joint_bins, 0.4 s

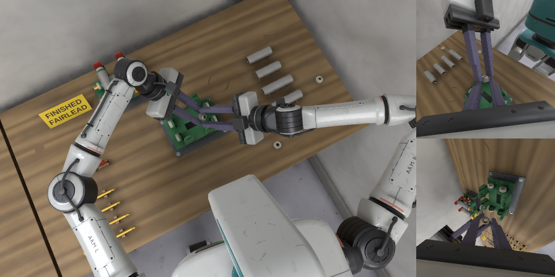R joints 108 51 -114 127 -117 28 -4, 472 -29 177, 45 65 -62, -84 7 -54, 33. L joints 88 18 -83 64 122 -87 -78, 485 -9 166, -34 -50 -79, -82 57 0, 23. Torso joints 380. Base. Camera 187 57 1128, 23 -7 -97, -32 -95 -1

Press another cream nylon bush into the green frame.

134 135 126 134 136 129 121 65 128 128 128 128 128 128 128 0 128 128 128 128
